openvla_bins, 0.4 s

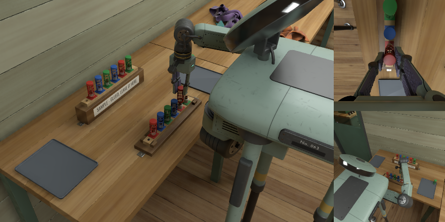R 56 -87 1291, -1 77 63, -84 -35 41, 25. Base. Camera 882, 1 -77 -63

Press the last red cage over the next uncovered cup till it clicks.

128 134 132 128 128 128 34 128 128 128
